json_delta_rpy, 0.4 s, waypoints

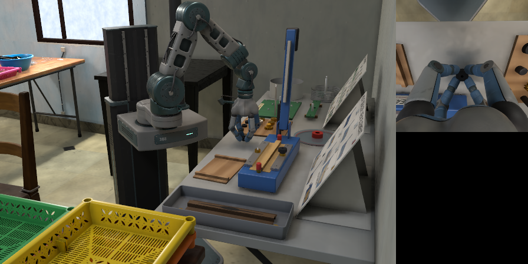R 259 293 39, 0 0 -100, 7 100 0, 21, tips 0 -20 157, 21 0 157, 0 20 157, -20 0 157. Base. Camera 1571 -578 613, -84 43 -33, 46 89 -2

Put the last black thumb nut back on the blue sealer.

{"arm": {"position": {"x": 57.2, "y": -22.7, "z": 51.1}, "rotation": {"roll": 0.2, "pitch": 0.0, "yaw": 34.8}, "grip": 0.04, "thumb": {"thumb_x": 0.0, "thumb_y": 18.1, "thumb_z": -9.5}, "index": {"index_x": -28.0, "index_y": 0.0, "index_z": -17.0}, "middle": {"middle_x": 0.0, "middle_y": -29.0, "middle_z": -18.0}, "ring": {"ring_x": 25.6, "ring_y": 0.0, "ring_z": -15.6}}}
